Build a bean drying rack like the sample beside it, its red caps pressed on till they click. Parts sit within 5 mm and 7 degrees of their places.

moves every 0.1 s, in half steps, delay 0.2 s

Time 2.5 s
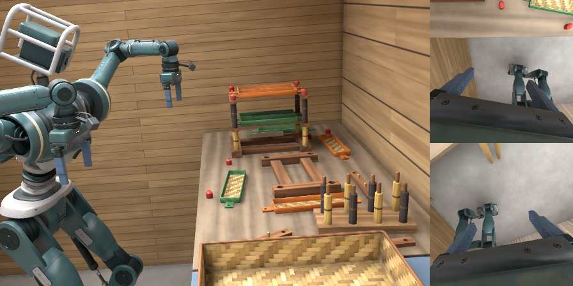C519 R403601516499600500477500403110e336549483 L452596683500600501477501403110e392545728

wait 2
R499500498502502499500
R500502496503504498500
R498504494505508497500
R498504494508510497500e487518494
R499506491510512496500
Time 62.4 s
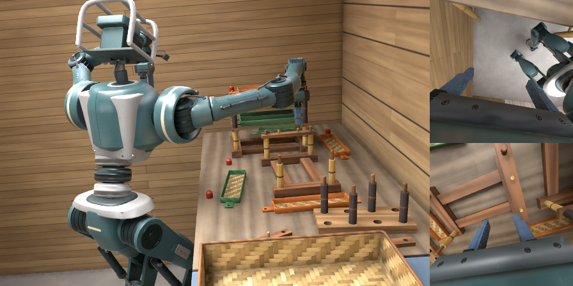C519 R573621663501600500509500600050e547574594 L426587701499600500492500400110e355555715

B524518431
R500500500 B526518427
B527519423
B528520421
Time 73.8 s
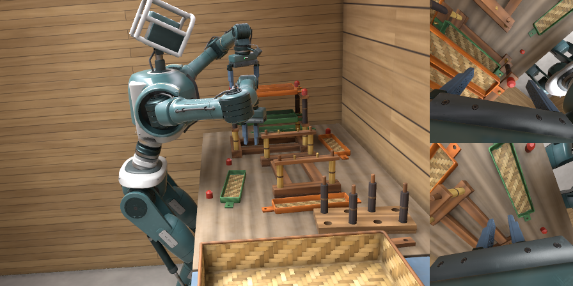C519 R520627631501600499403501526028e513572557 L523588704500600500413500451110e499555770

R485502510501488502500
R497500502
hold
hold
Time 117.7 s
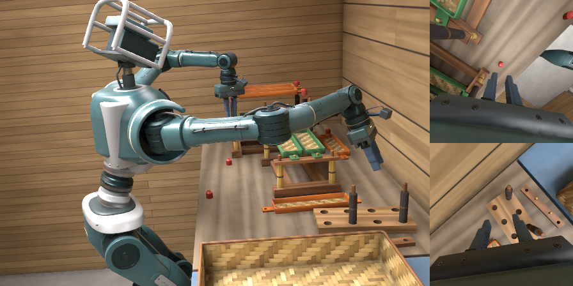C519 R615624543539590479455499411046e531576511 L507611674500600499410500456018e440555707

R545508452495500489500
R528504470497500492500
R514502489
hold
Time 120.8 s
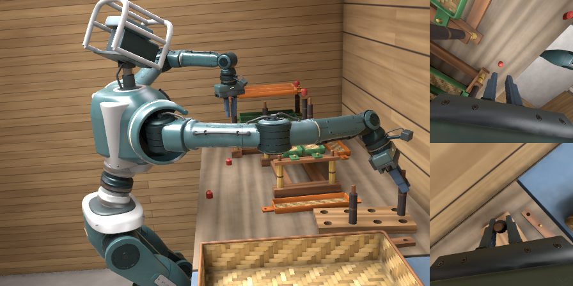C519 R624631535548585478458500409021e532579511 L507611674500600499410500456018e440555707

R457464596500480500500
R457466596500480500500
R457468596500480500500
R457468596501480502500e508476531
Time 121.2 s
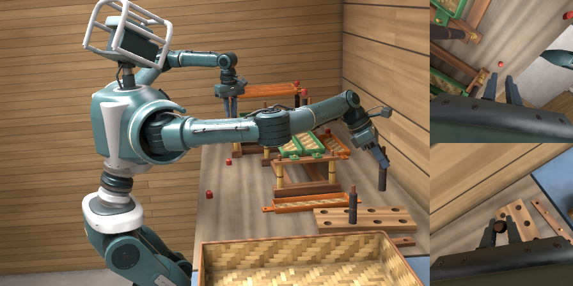C519 R615622556551585485472500404021e532576513 L507611674500600499410500456018e440555707

R457466596501480502500
R456466594500480500500
R457466596500480500500
R458466595500482500500
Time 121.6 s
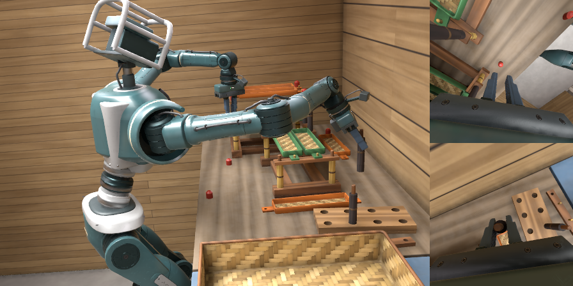C519 R605614577552585493487500401021e534571520 L507611674500600499410500456018e440555707

R459468592500482500500
R464472577500484500500
R475480554500488500500
R486490530500492500500
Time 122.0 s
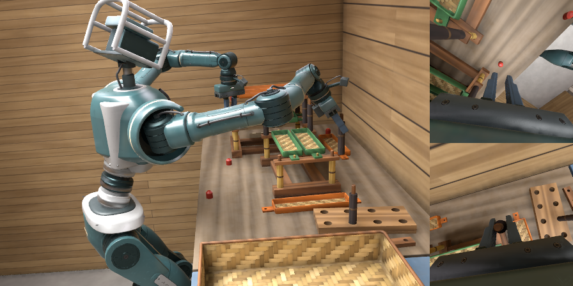C519 R595607598553585500501500400021e535567530 L507611674500600499410500456018e440555707

R494496513
hold
hold
hold
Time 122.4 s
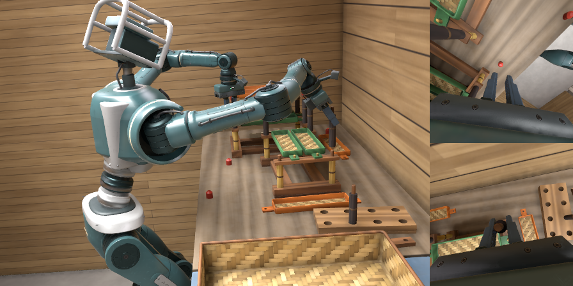C519 R593605603553585502505499400021e535566533 L507611674500600499410500456018e440555707

R499512498
R499524498501500497500
R499524498
R500518500
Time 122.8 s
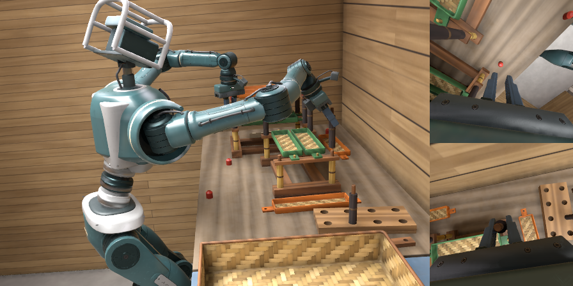C519 R593607603554584503505500400021e535567532 L507611674500600499410500456018e440555707

R500516500
R500518500
R500520500
R500518500
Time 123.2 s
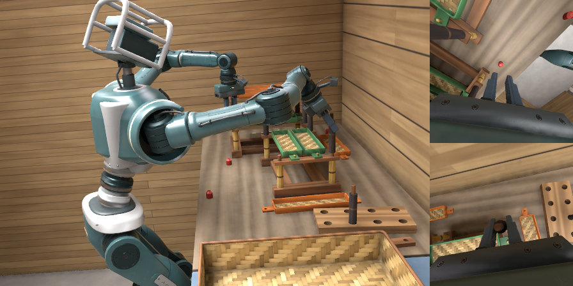C519 R593611603554584503505500400021e535569532 L507611674500600499410500456018e440555707

R500510500
hold
R500500500
hold
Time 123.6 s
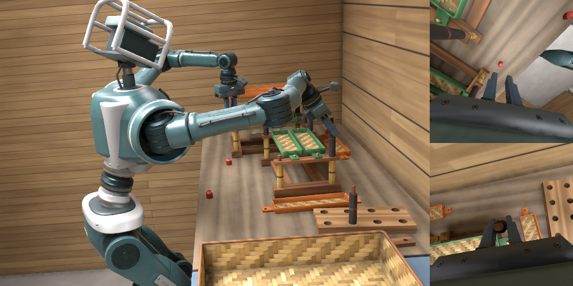C519 R593614603554584503505500400021e536570532 L507611674500600499410500456018e440555707

R500500500500500500515
hold
hold
hold
R500496500
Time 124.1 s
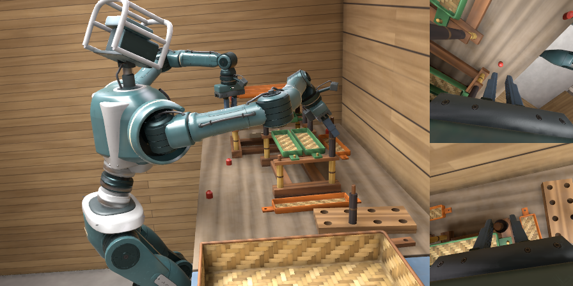C519 R593614603554584503505500400036e536570532 L507611674500600499410500456018e440555707

R500478500
R500454500500500500510
R500432500
R499424498
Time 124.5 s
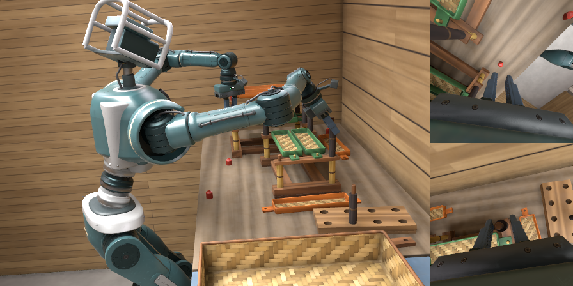C519 R593610603554584503505500400036e535570532 L508611674500600499410500456018e440555707

R498440482500504504500
R499468458501510509500
R499504427500518514500
R497532405500524519500
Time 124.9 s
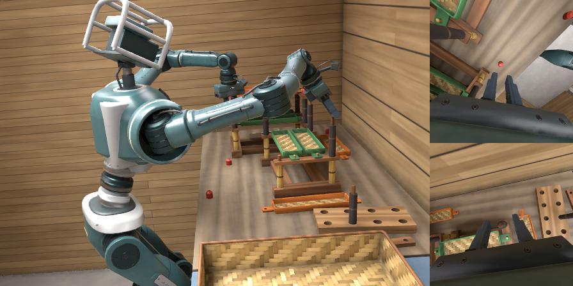C519 R592597600552585502503500400046e534564532 L507611674500600499410500456018e440555707

R495554394502528525500
R494566390504530528500
R492566387505532527500
R491560385505534527500
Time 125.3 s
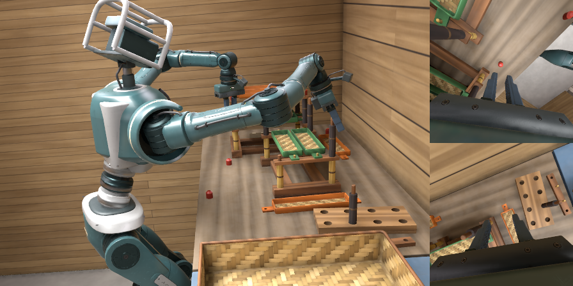C519 R591607576535594493481500402046e532568517 L507611674500600499410500456018e440555707

R492554387508532528500e479520440
R495552387510532527500
R494548393511530524500
R495544406510526520500
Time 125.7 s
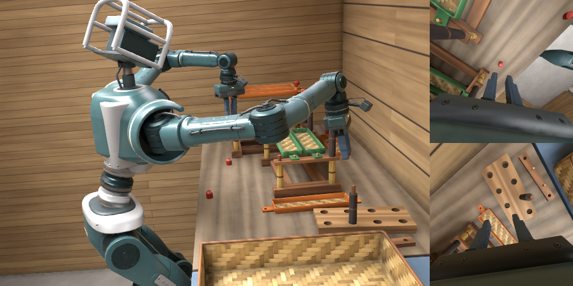C519 R590619551513599494457500410046e528574503 L507611674500600499410500456018e440555707

R497532431509518514500
R497520457505512508500
R500508481
hold
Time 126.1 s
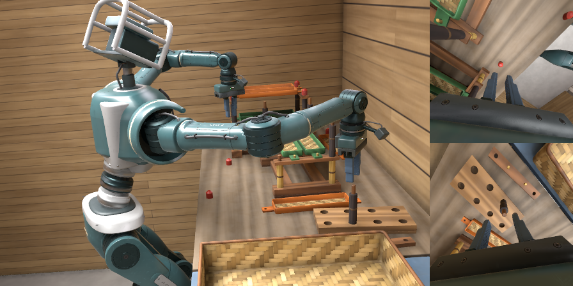C519 R589627535501600499444500417046e524578496 L507611674500600499410500456018e440555707

R500500500500500500500
hold
R500504500
R501522502
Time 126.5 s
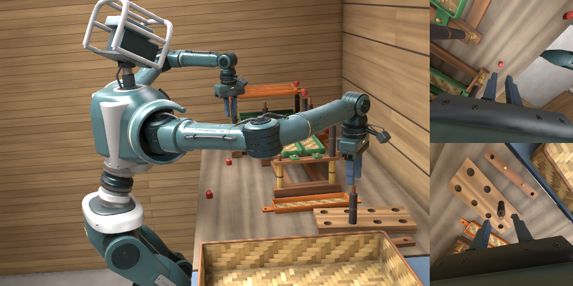C519 R589627534500600500444500417046e524578496 L507611674500600499410500456018e440555707

R501544502
R500564500
R500574500
R500560500
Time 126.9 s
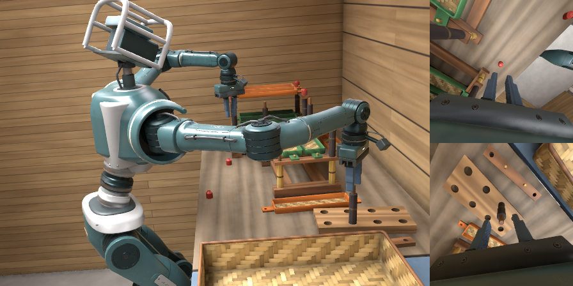C519 R589636534500600499444500417046e524581496 L507611674500600499410500456018e440555707

R500538500
R500518500
hold
hold
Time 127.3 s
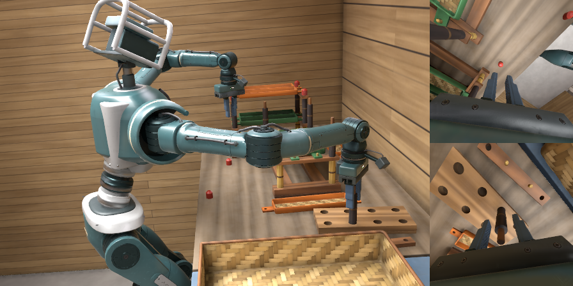C519 R589645534500600500444500417046e524584496 L507611674500600499410500456018e440555707

hold
hold
hold
R499498503
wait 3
R500500500498500501460
R500500500498500501460
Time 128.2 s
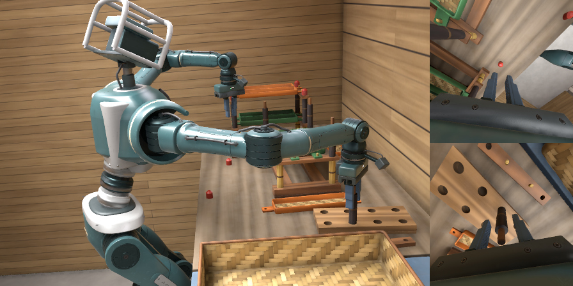C519 R589645535500600500444500417046e524584496 L507611674500600499410500456018e440555707

R500500500500500500460
R501500497500500500466
hold
R500500500
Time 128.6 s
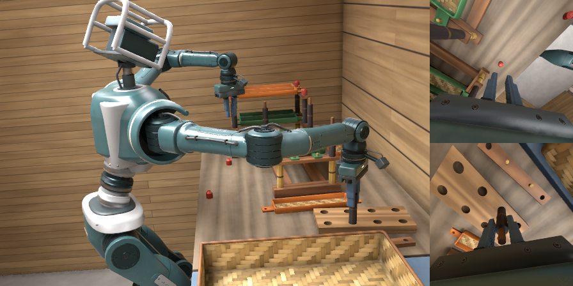C519 R589645534500600499444499417021e524584496 L507611674500600499410500456018e440555707

R500490500
R500472500
R495448508500498500500
R487430520500494500500
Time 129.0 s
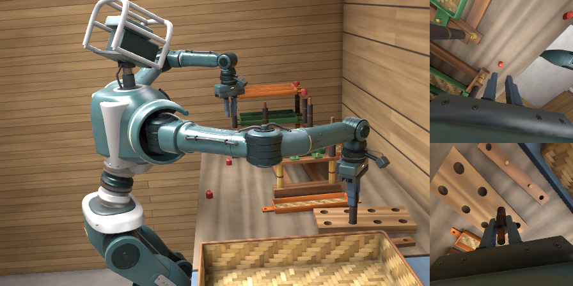C519 R589642534500600499444499417021e524583496 L508611674500600499410500456018e440555707

R473428543500484500500
R455442571501472502500e503474508
R442456589501464502500
R440462592500464500500
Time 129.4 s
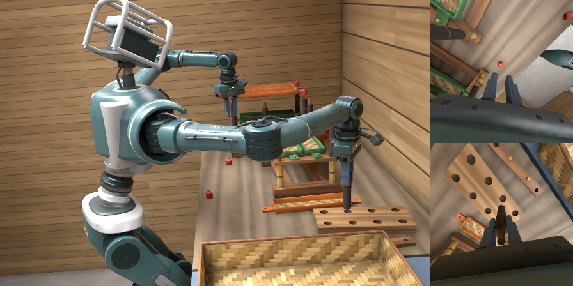C519 R583628544500600499455499411021e525578497 L507611674500600499410500456018e440555707

R438464593500464500500
R438464593500462500500
R438464593501462502500
R438464593501464502500
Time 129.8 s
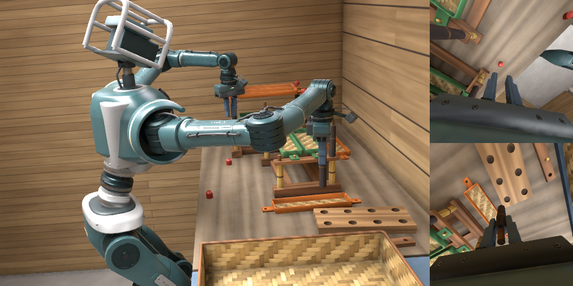C519 R569620564501600499482499402021e528575503 L507611674500600499410500456018e440555707

R441462594500464500500e520474558
R441464594500464500500e518472562
R441466590501464502500e516474566
R447468581500468500500
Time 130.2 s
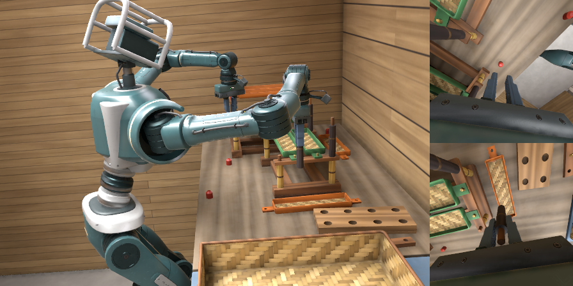C519 R556611585501600499510499400021e532570515 L507611674500600499410500456018e440555707

R460474563500476500500
R473484543501482502500
R484492524501490502500
hold
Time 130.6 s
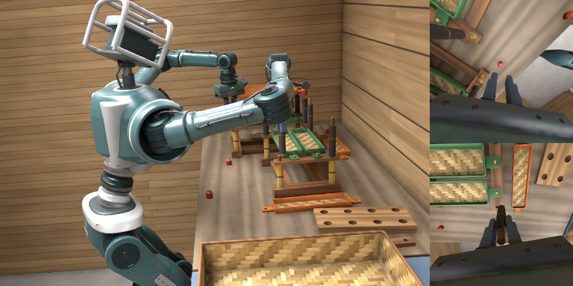C519 R547606599500600499528499404021e534566526 L507611674500600499410500456018e440555707

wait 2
R500500500
R500502500
R498512501502500499500
R497522499
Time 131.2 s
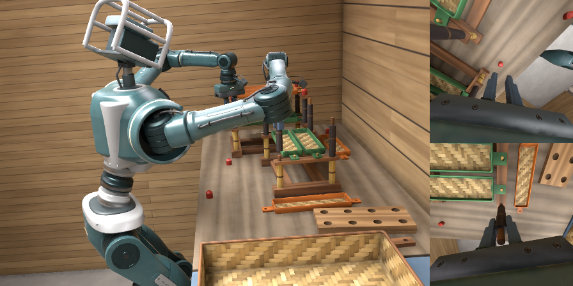C519 R546606601500600499530499405021e534566528 L507611674500600499410500456018e440555707

R499522498
R500518500
R500516500
R500518500
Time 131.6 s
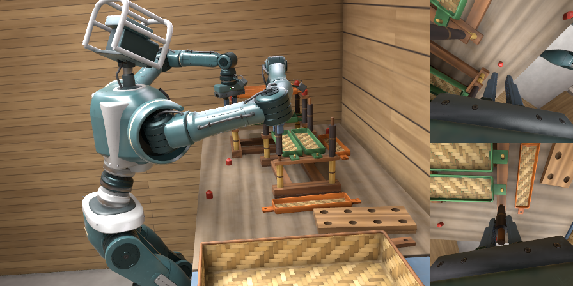C519 R545610601500600500531500405021e535568527 L507611674500600499410500456018e440555707

R500520500
R500518500
R500510500
R500504500
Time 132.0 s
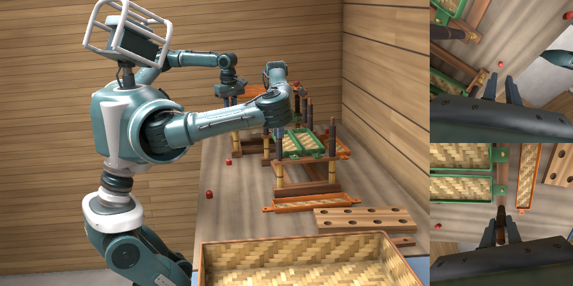C519 R545614601500600500531500405021e535570527 L507611674500600499410500456018e440555707

hold
hold
R500500500500500500515
hold
hold
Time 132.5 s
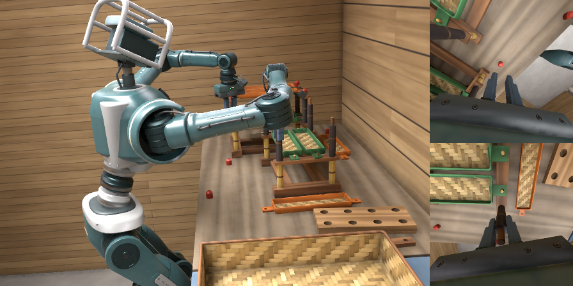C519 R545615601500600500530500405021e535570527 L507611674500600499410500456018e440555707

R500500500
R500488500
R500468500
R500446500
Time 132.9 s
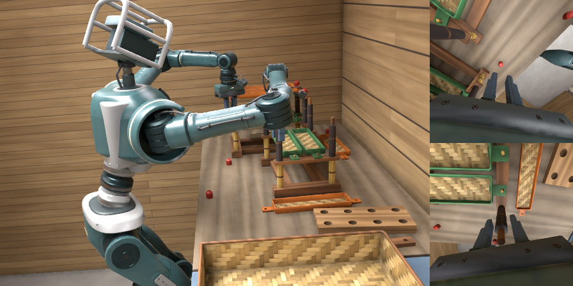C519 R545614601500600500530500405036e535570527 L507611674500600499410500456018e440555707

R500428500
R504428495500504500514e492464505
R512448490500512500500e490466499
R526476477500526500500e489472483
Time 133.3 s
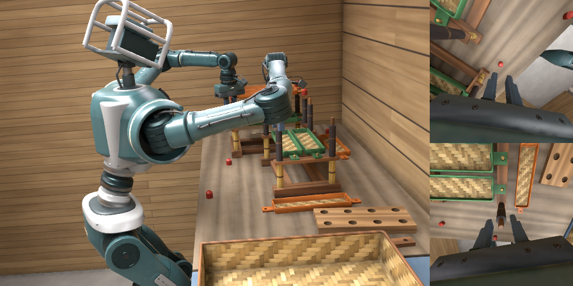C519 R545601601501600500530500405036e534563528 L507611674500600499410500456018e440555707

R540502458500542500500e491488468
R543522444500556500500e493504455
R535540440500564500500e493518448
R526548441500566500500e492520450
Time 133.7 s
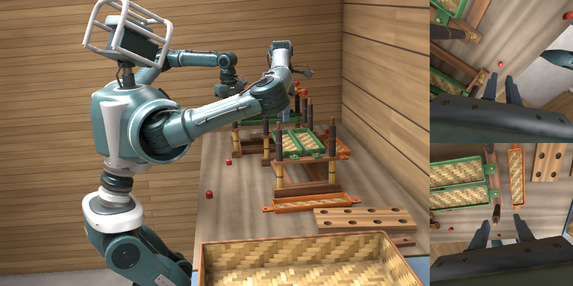C519 R552598594501600500506500400050e532560522 L507611674500600499410500456018e440555707

R524548440500566500500
R528542440500564500500
R532538439500564500500
R535536440500566500500
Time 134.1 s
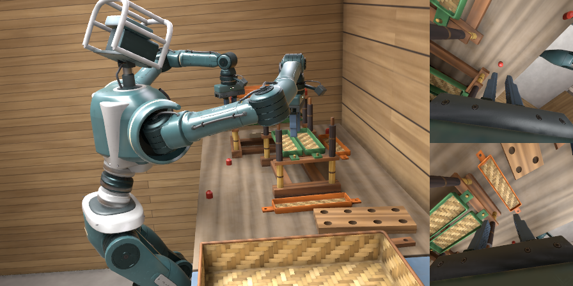C519 R557607582501600500462500407050e530564513 L507611674500600499410500456018e440555707

R538536440500566500500
R538536440498566501500
R537536439500566500500
R537536439500566500500
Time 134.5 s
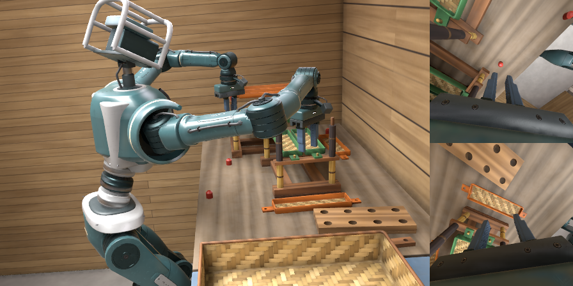C519 R566616567500600500418500442050e527570503 L507611674500600499410500456018e440555707

R537536439500566500500e487508475
R538536440499564498500e490512480
R538536440499564498500
R538538440500566500500
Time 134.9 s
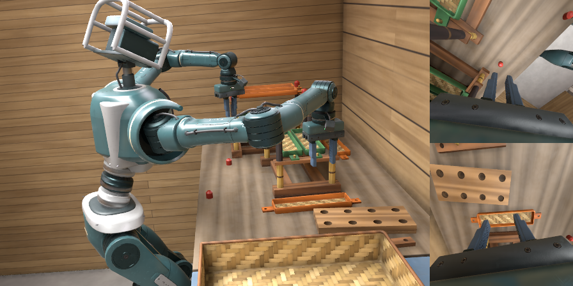C519 R574624553500600500401500490050e524573497 L507611674500600499410500456018e440555707

R537536439500566500500
R535536440500566500500
R536536441500566500500
R538536440500564500500
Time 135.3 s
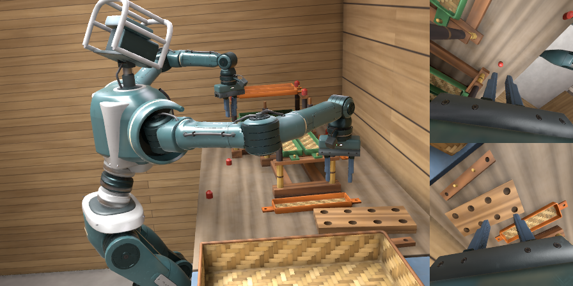C519 R583632540500600500408500540050e523577494 L507611674500600499410500456018e440555707

R538536440499564498500
R538534440499566498500
R538534440500566500500
R537534443500562500500
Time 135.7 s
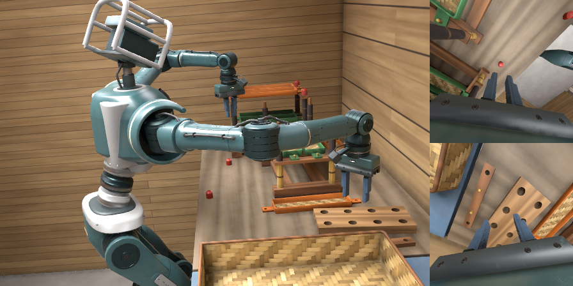C519 R590639528499600500434500575050e523579495 L507611674500600499410500456018e440555707

R533532448499556498500
R525526458499546498500
R518518472499532498500
R511510484500518500500
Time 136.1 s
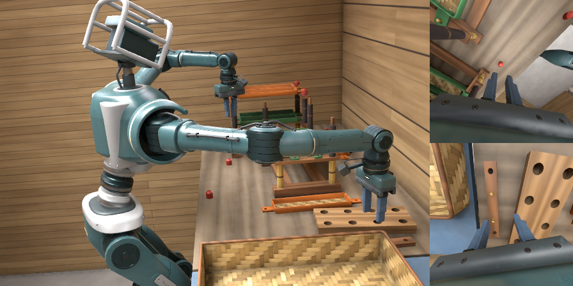C519 R599648514499600500481500598050e526583499 L507611674500600499410500456018e440555707

hold
hold
hold
hold
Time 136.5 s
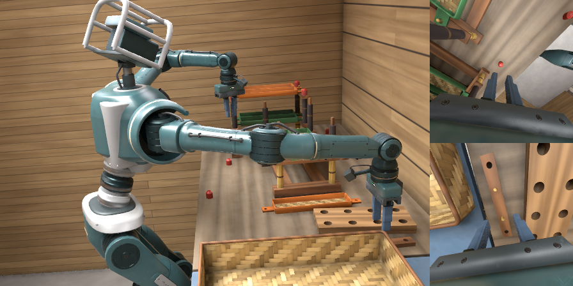C519 R601650511499600500493500600050e527584501 L507611674500600499410500456018e440555707

R500520500
R502542499
R502558499
R500564500
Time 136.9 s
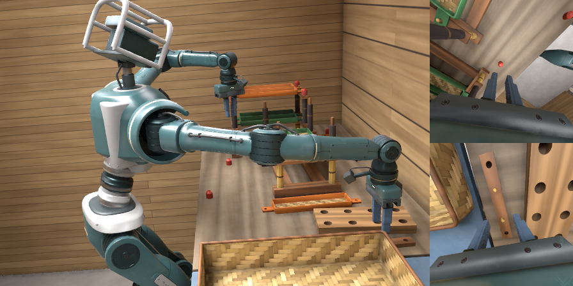C519 R601653511499600500492500600050e527585501 L507611674500600499410500456018e440555707

R498552501
R500532500
R500514500
R500504500
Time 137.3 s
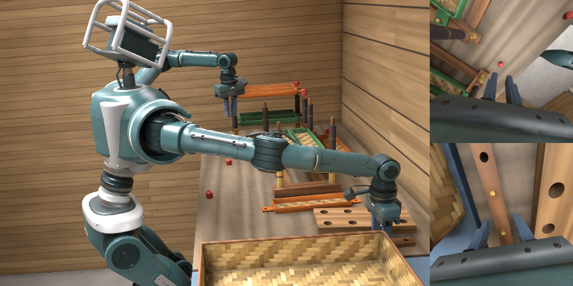C519 R601665511499600500492500600050e528591504 L507611674500600499410500456018e440555707

hold
hold
R500500500499500498460
R500500500499500498460
R500500500500500500460
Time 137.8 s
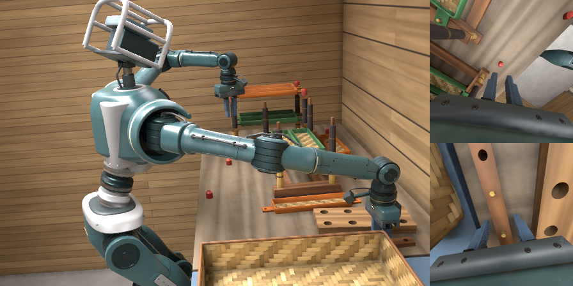C519 R601666511500600500492500600050e528591504 L507611674500600499410500456018e440555707

R500500500500500500460
hold
hold
R500496500
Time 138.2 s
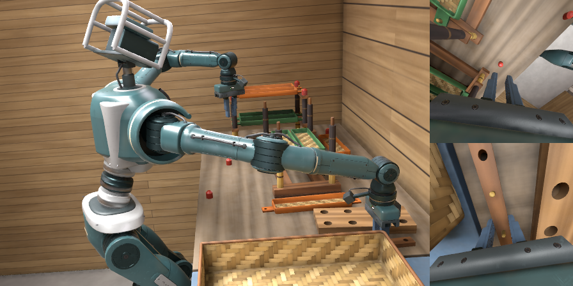C519 R601666511500600499492501600029e528591503 L507611674500600499410500456018e440555707

R501478502
R498454508e498470489
R489430535
R478416566501500502500
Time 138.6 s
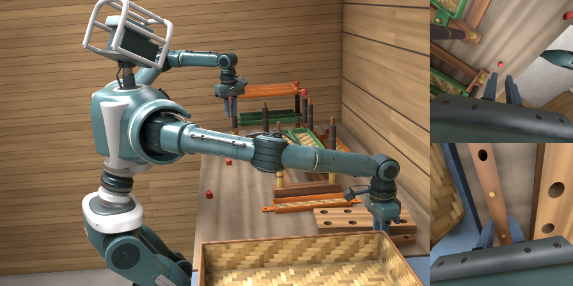C519 R601661512500600499492501600029e528588502 L508611674500600499410500456018e440555707

R472420586
R469426598501502502500
R468430603
R468432606
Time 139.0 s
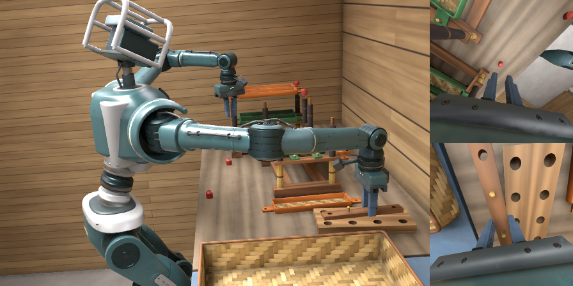C519 R595643530500600500493500600029e527580500 L507611674500600499410500456018e440555707

R468432606
R468432603500502500500
R468432603e513462544
R468432603
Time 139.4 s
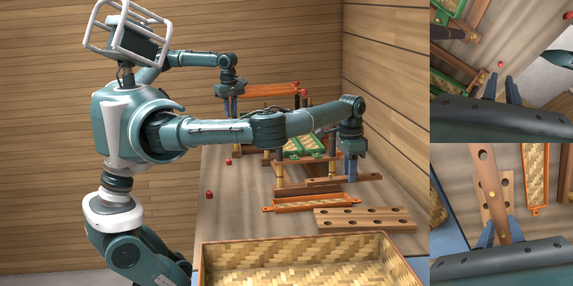C519 R588628553500600500494500600029e529574506 L507611674500600499410500456018e440555707

R468430603
R467430601
R467428601
R468428599500502500500
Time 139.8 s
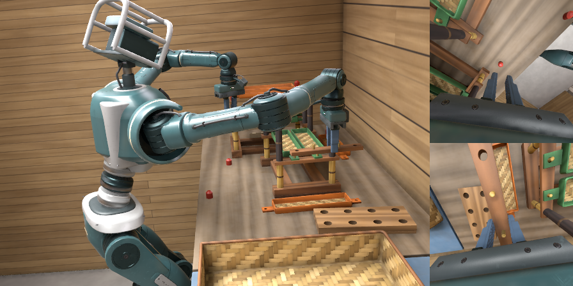C519 R581612576500600500494500600029e532566519 L507611674500600499410500456018e440555707

R470434595
R474446585
R481462564
R490478540
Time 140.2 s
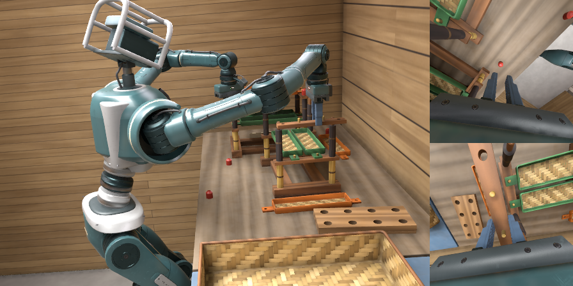C519 R575599594500600499495501600029e533560532 L507611674500600499410500456018e440555707

R496490519
hold
R500500500
hold
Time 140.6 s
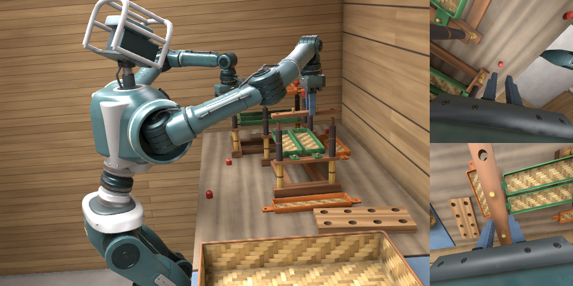C519 R573595602500600499495501600029e532557541 L507611674500600499410500456018e440555707

hold
hold
hold
R502502499
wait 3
R500510500
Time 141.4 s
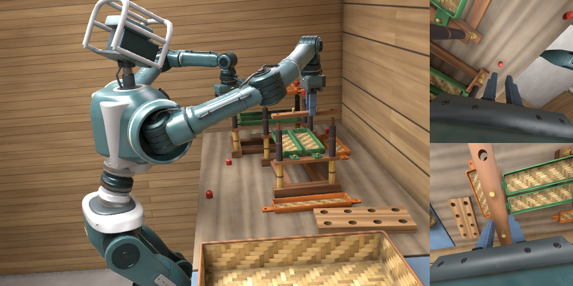C519 R573595602500600500495501600029e532557541 L507611674500600499410500456018e440555707

R500520500
R500520500499502503500
R500516500
R498520501500500500500
